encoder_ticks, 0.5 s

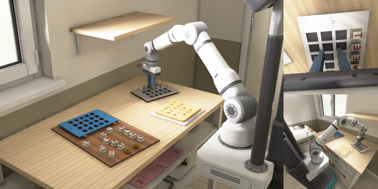R joints 21 44 76 0 60 -91, 663 -231 62, 0 0 -100, 94 -34 0, 29. Torso joints 405. Base. Camera -370 1370 834, 52 -76 -40, -82 -57 0
2285,2548,2910,2046,2732,1012,29,405,0,0,2048

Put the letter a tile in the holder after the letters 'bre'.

2163,2404,3158,2048,2630,1111,29,405,0,0,2048
